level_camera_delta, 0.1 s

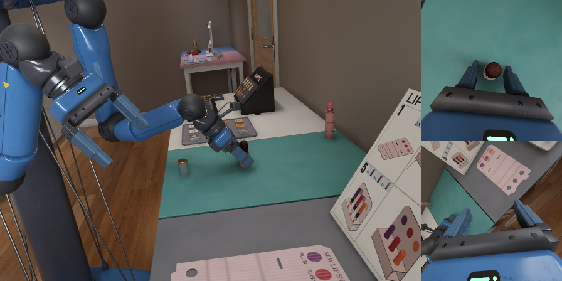R -178 200 556, 61 79 -8, -51 31 -80, 94. L 60 419 912, 62 78 7, 12 0 -99, 55. Base. Camera 447, -4 36 93, 99 11 0

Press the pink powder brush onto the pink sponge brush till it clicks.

R500500500 L500499500500500500460 B500500500
